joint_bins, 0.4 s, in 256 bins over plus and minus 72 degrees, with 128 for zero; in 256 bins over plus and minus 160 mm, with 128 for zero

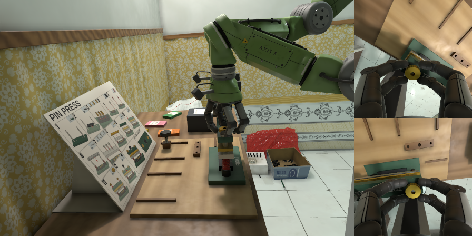R joints -22 -53 95 51 37 -114 156, 371 -79 150, 0 0 -100, -11 -99 0, 19, tips 18 -18 131, 18 17 130, -18 17 130, -18 -17 130. L joints -22 -18 32 102 64 -153 -151, 371 79 151, 0 0 -100, 54 -84 0, 18, tips 19 17 131, 18 -17 131, -18 -17 130, -18 17 131. Torso joints 816. Base. Camera 393 753 420, 14 -94 -31, -99 -12 -9

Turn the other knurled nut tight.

128 134 115 140 133 120 49 37 128 128 128 128 128 128 128 128 128 128 128 128 128 118 146 115 120 138 203 36 128 128 128 128 128 128 128 128 128 128 128 128 128 128 128 128
